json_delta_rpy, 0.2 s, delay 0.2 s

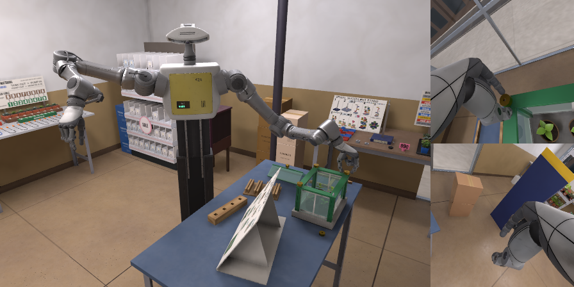R 520 -453 441, 0 0 -100, 98 -21 0, 21, tips 14 24 134, 17 77 136, 7 47 80, -11 43 71. L 402 743 188, 0 0 -100, -33 -95 0, 17, tips 15 -27 134, 17 -74 135, 7 -47 80, -11 -43 71. Base. Camera 1614 0 851, -93 7 -37, 9 100 -2

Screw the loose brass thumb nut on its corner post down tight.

{"right": {"position": {"x": 0.3, "y": 0.1, "z": -0.1}, "grip": 0.20}, "left": {"position": {"x": -0.1, "y": 1.2, "z": -2.9}, "rotation": {"roll": 0.0, "pitch": 0.0, "yaw": -0.4}, "grip": 0.11, "thumb": {"thumb_x": 0.5, "thumb_y": -3.6, "thumb_z": -0.1}, "index": {"index_x": 0.1, "index_y": 3.0, "index_z": 0.1}}}
